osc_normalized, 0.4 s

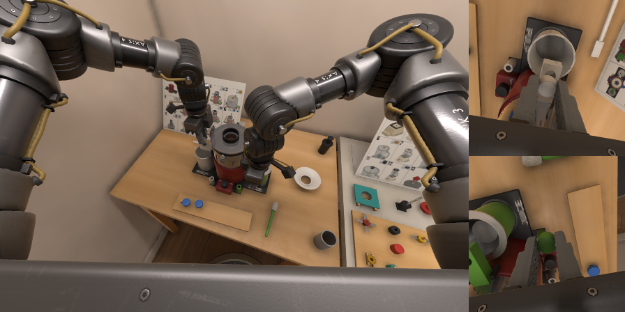R 392 -61 170, 0 0 -100, -95 30 0, 20. L 560 129 195, 0 0 -100, 95 -30 0, 20. Base. Head 1 53. Camera 124 1 670, 60 1 -80, 2 -100 0

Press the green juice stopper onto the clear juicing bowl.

[0.479, -0.118, 0.148, 0.000, 0.000, 0.000, 0.83, 0.019, -0.007, -0.007, 0.000, 0.000, 0.000, 0.83, 0.000, 0.000, 0.000, 0.000, 0.000]
